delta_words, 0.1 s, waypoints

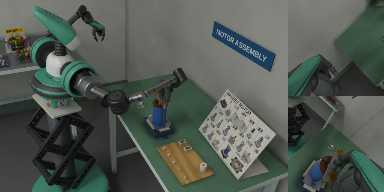R 148 922 1406, 1 100 -1, -43 1 90, 28, tips 14 25 124, 24 68 125, 6 68 125, -10 40 66, -21 39 59. L -277 822 1970, -1 100 0, -97 -1 -26, 8, tips 15 -31 124, 15 -63 126, 7 -44 74, -10 -40 66, -22 -39 59. Base. Camera 1161, 2 54 84, 100 -3 0

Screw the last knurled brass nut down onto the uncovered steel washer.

R left 2 near 4 cw 22 close 8t501500500i500491500m500491500r500500500l500500499 L away 1 tipaway 0 close 1t500500500i500501499m500500500r500500500l501501499 B500500500
